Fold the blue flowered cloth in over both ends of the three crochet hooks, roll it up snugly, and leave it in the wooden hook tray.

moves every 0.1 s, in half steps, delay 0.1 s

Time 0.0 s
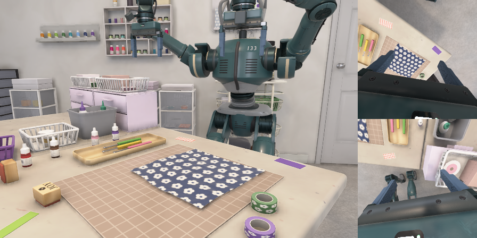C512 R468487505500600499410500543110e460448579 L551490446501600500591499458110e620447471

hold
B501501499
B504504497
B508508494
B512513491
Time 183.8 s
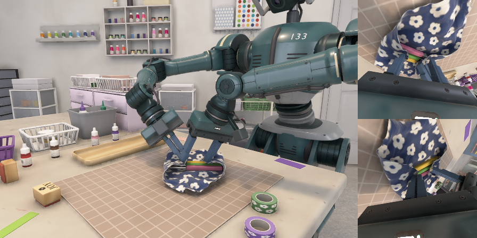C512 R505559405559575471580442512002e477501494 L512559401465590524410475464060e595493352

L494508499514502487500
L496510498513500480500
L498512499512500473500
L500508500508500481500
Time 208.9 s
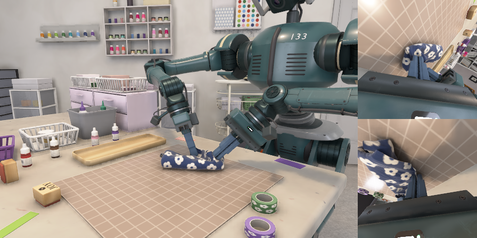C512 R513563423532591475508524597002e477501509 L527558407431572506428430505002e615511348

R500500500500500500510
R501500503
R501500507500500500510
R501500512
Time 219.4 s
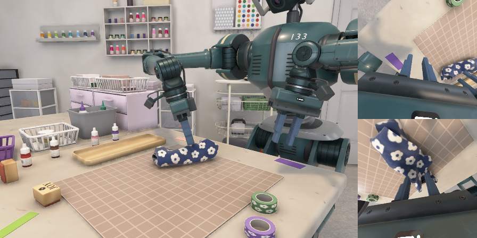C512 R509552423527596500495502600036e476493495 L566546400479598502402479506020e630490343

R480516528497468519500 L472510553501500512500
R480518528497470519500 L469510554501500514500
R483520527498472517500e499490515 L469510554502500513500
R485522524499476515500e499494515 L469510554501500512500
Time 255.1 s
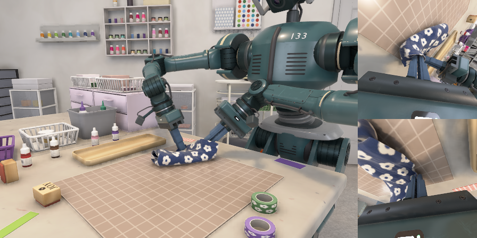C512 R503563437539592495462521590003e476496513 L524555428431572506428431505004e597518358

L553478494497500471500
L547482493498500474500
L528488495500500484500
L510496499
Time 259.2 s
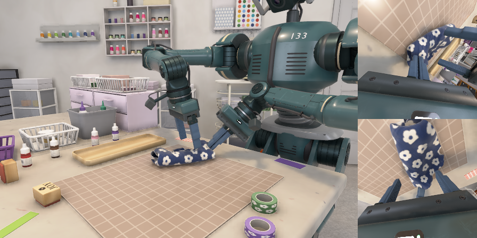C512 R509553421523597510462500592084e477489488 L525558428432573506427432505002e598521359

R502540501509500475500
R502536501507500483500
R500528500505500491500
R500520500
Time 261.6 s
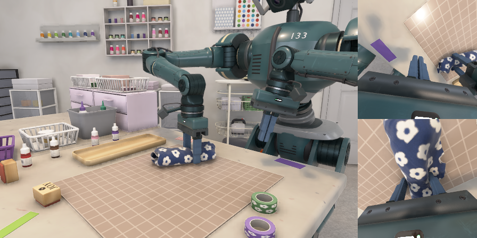C512 R510565420500600499461501592052e478492486 L560548410480598502402480507002e612502347

hold
L500500500498500499500
hold
hold
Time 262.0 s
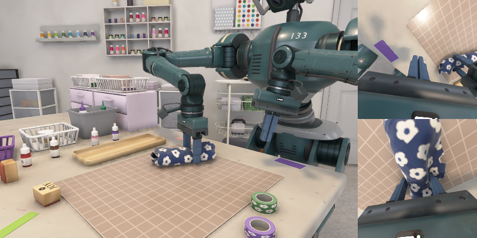C512 R510565420500600499461501592052e478492486 L560548410482598502402481507002e613502347

R500500500500500500495
R500500500502500501500
R500502500502500501495
hold
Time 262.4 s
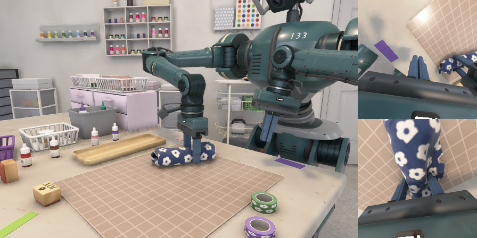C512 R510565420500600500461500592044e478492486 L560548410482598502402482507002e612502347

R500502500500500500496
hold
R500502500500500500495
hold
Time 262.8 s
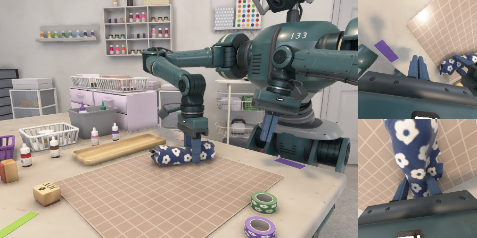C512 R510565420500600500461500592039e478492485 L560548410482598502402481507002e612502347

R500502500500500500495
hold
R499502502500500500495
hold
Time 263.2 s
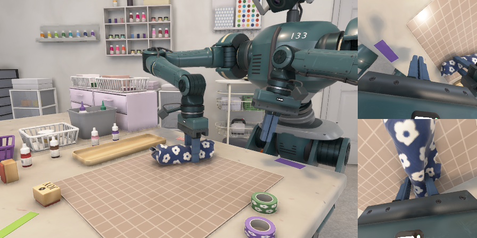C512 R510565420500600500461500592030e478492485 L560548410482598502402481507002e612502347

R500502500500500500497
hold
R500502500500500500495
hold
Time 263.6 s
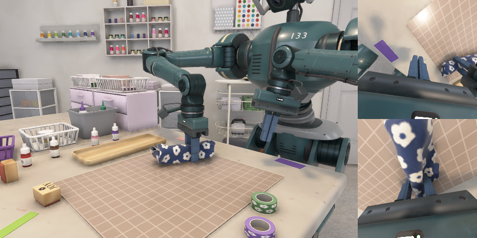C512 R510565420500600500461500592023e478492485 L560548410482598502402481507002e612502347

R500502500500500500496
hold
R500500500500500500497
hold
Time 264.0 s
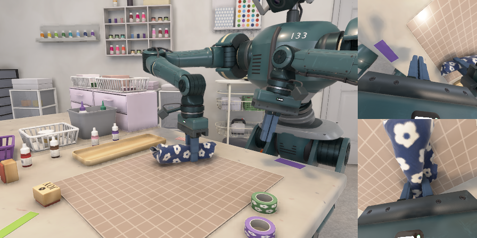C512 R510565420500600500461500592018e478492485 L560548410482598502402481507002e612502347

hold
hold
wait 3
R498498499
hold
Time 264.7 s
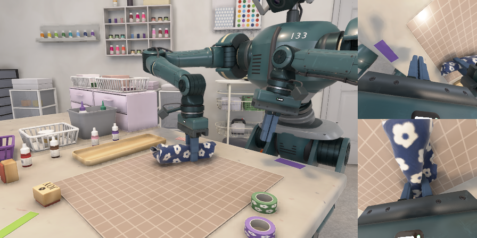C512 R510565420500600500461500592018e478492485 L560548410482598502402481507002e612502347

hold
hold
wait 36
R500474500
R500446500
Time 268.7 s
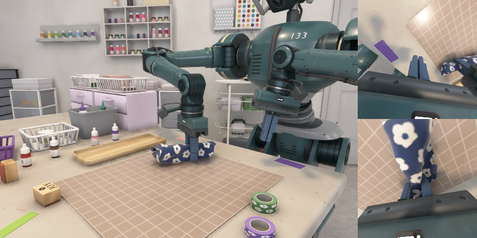C512 R510565420500600500461500592018e478492485 L560548410482598502402481507002e612502347

R499434502
R494436503498498499500
R472446510494494494500
R451460519489490492500
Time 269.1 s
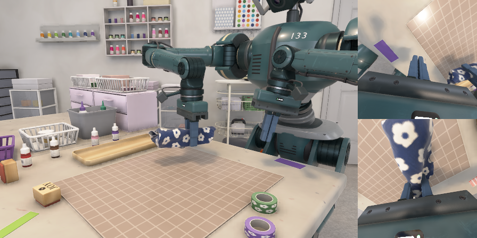C512 R509552420500600499461501592018e477486488 L560548410482598502402481507002e612502347

R436480527483486489500
R425494530482482488500
R421502532480482487500
R422502531480482487500
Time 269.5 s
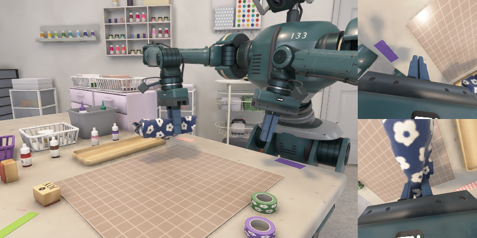C512 R496546426509599488452515587018e475486506 L560548410482598502402481507002e612502347

R422500531482482488500
R421500532482482488500
R423500533480482487500
R426500533482482488500e507506529
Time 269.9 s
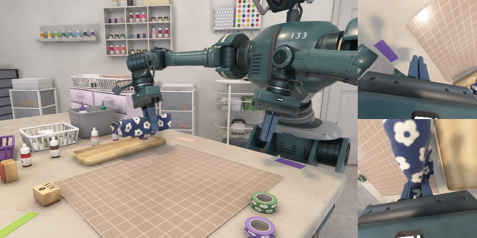C512 R478546433521595476444532576018e477490521 L560548410482598502402481507002e612502347

R436500527484484491500e506502519
R450498521488488493500
R474500511493494496500
R492500502
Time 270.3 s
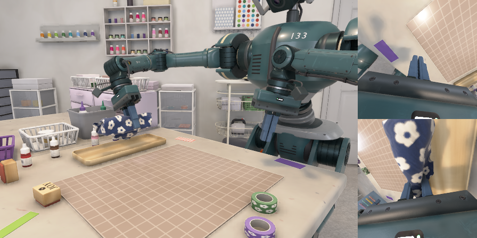C512 R464546439532589467439546564018e479491525 L560548410482598502402481507002e612502347

hold
hold
R500500500500498500500
R501504498496502498500
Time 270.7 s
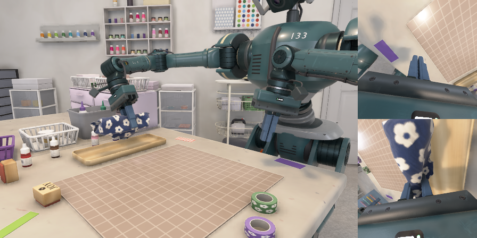C512 R463546440533588466438547563018e479491525 L560548410482598502402481507002e612502347

R505510496489512492500
R508516493483518486500
R507522495482520483500
R502526496483518486500
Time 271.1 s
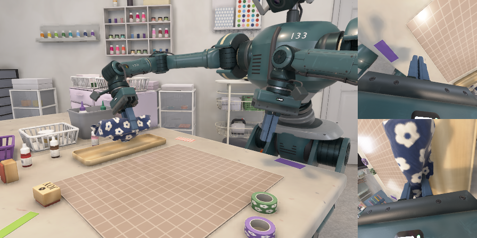C512 R464548439535584458446555564018e480493528 L560548410482598502402481507002e612502347

R493528505490512493500
R484528517502502501500
R476526523515496510500
R474524527523492517500
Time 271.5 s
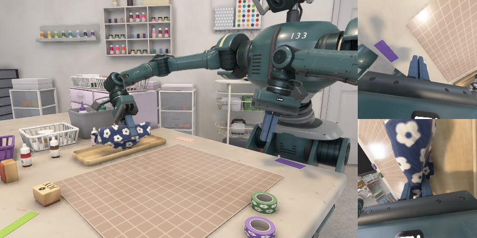C512 R463554440536578449455562564018e481496531 L560548410482598502402481507002e612502347

R478520524525490520500
R482518520525490520500
R484516517527492521500
R486514513526492523500
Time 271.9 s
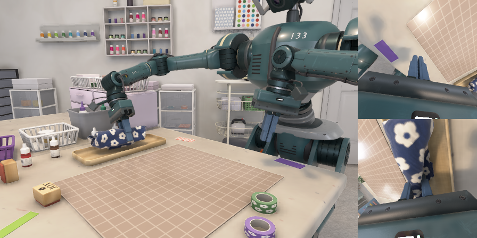C512 R458559445527590467443543570018e480495528 L560548410482598502402481507002e612502347

R490514510524492522500e491484475
R492514507524492522500e493486476
R495510504523492521500
R496510503518492517500
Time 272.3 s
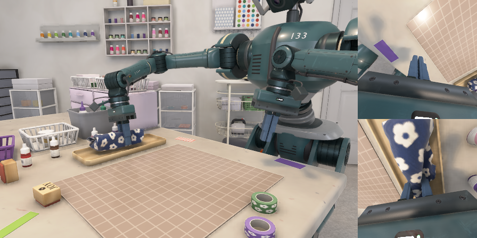C512 R455562448512598486434518573018e478492522 L560548410482598502402482507002e612502347

hold
hold
R502500501500500500500
hold
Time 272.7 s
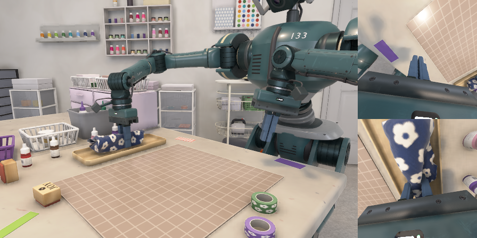C512 R455564448505600495430507571018e477492520 L560548410482598502402481507002e612502347

R500500500
hold
hold
hold
R504472497494504494500
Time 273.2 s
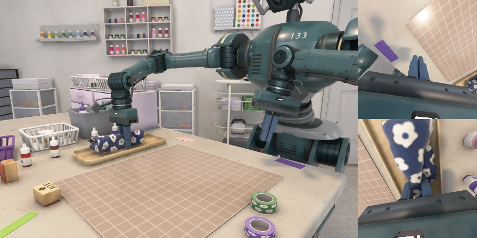C512 R455564448505600495430507571018e477492520 L560548410482598502402481507002e612502347

R508444493486510488500
R516438483480512482500
R525450475476512480500
R534470466474514481500
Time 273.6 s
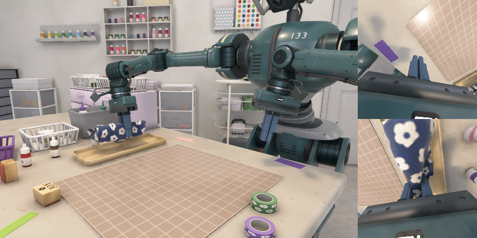C512 R458553445514598483437522574017e478490523 L560548410482598502402481507002e612502347

R539486462473516483500
R541494458473514483500
R541496458474514481500
R542494457472514480500
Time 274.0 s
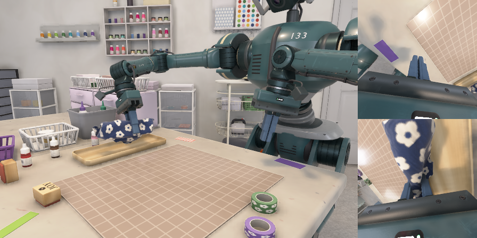C512 R466550437524589461449545573018e479492528 L560548410482598502402481507002e612502347

R541494458471514482500
R541494458471514482500
R540494460473514483500e505508512
R534502466475512484500
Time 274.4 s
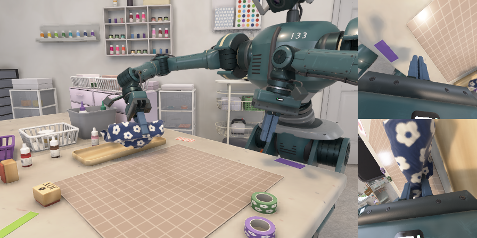C512 R475549427530575441465566566018e481495531 L560548410482598502402481507002e612502347

R526510473475512487500
R512520486481508490500
R499522502487504495500
R486518513496502498500
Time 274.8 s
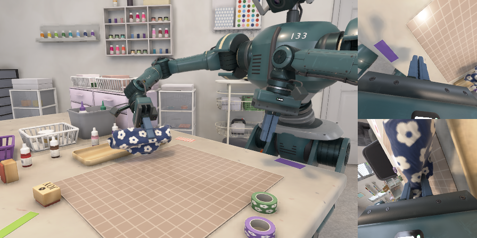C512 R480552423531561427476579556018e482499532 L560548410482598502402481507002e612502347

R480514521504500502500
R478512524507498504500
R479510523507498504500
R486506513
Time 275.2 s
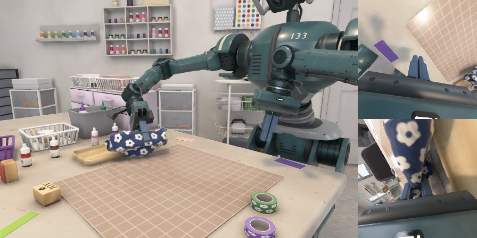C512 R475555427531563429475577558018e483500534 L560548410482598502402481507002e612502347

hold
hold
hold
R493506508502496501500
R486514513502494501500
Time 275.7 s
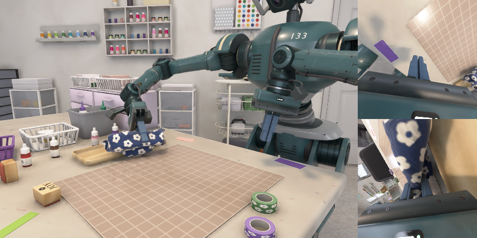C512 R474556428530564430474577559018e483500535 L560548410482598502402481507002e612502347

R483512516504492500500
R483506518506490501500
R489500512
hold
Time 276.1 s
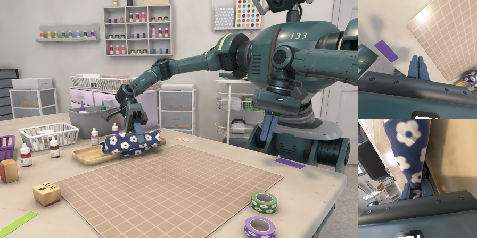C512 R471558432534566434470575559018e483500534 L560548410482598502402481507002e612502347

hold
hold
R499500502
R491496509504496502500
R484492517507494504500
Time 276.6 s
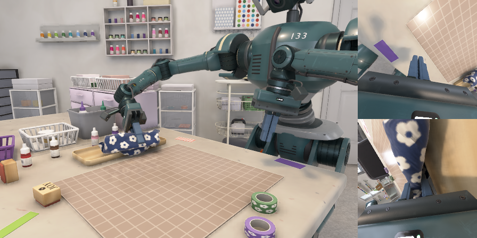C512 R470558432535567434470574559018e483500534 L560548410482598502402481507002e612502347

R481492519508490507500
R479498523511488508500
R477508522517488511500
R476514523522488514500
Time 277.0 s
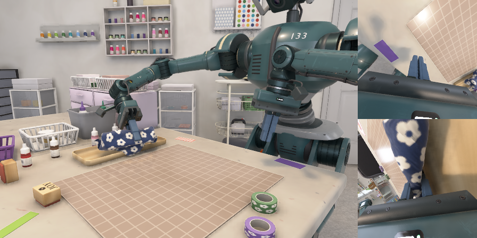C512 R466557437536572441462569562018e482499533 L560548410482598502402481507002e612502347

R478516524527488517500
R478516524528490520500e491486479
R480514521525492518500e491484479
R481508519521492516500
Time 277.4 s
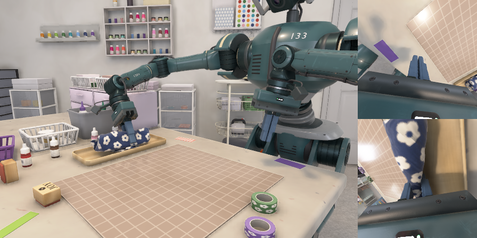C512 R461560442530586459449551569018e480497529 L560548410482598502402481507002e612502347

R487504511514494512500
hold
hold
R498504504510498507500
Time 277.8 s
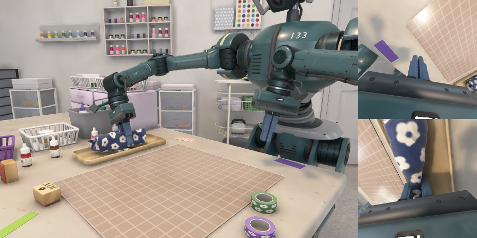C512 R458561444524592470442539572017e479495526 L560548410482598502402482507002e612502347

R493508508521494516500
R493508508524494520500
R493506508523494521500
R493506510523496521500
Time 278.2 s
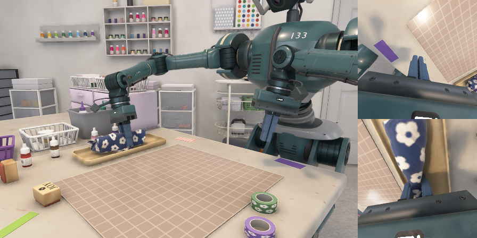C512 R457563446516597482437524574018e478494523 L560548410482598502402482507002e612502347

R492504507523496521500
R492504507524496520500
R494504506522498519500
R496502503512500511500
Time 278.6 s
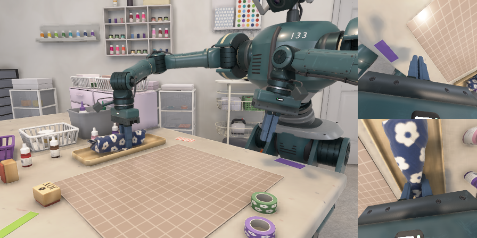C512 R456563447500600500433500574018e477493518 L560548410482598502402481507002e612502347

R499502502
hold
hold
hold
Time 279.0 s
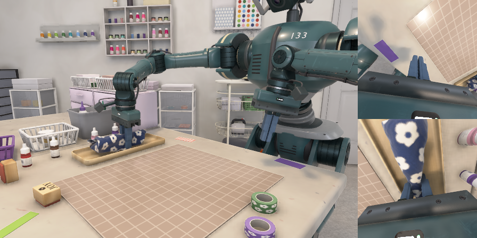C512 R455564448495600505433493574018e477492516 L560548410482598502402481507002e612502347

R500502500500500500507
hold
hold
hold
R500500500500500500508
